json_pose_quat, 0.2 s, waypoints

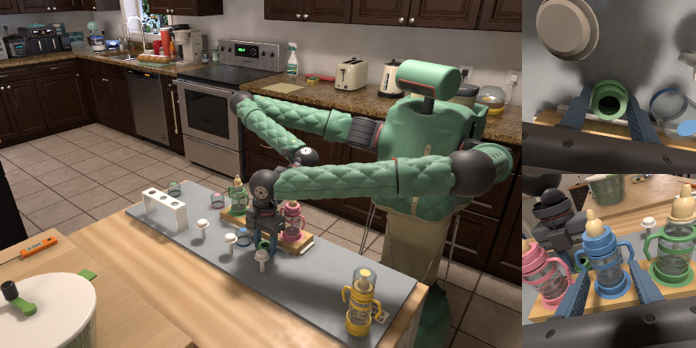R 694 -263 112, 95 0 -30, 0 -100 0, 53. L 829 -183 31, 0 0 -100, -1 -100 0, 47. Base. Camera 1521 377 721, -69 -57 -45, -63 77 -1
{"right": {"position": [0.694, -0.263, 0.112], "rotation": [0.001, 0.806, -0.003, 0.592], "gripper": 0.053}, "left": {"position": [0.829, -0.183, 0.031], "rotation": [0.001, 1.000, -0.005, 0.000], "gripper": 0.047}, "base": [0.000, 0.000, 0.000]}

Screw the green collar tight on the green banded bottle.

{"right": {"position": [0.691, -0.333, 0.112], "rotation": [0.002, 0.808, -0.002, 0.590]}, "left": {"position": [0.824, -0.192, 0.092], "rotation": [0.002, 1.000, -0.007, -0.001], "gripper": 0.042}, "base": [-0.001, 0.000, 0.001]}
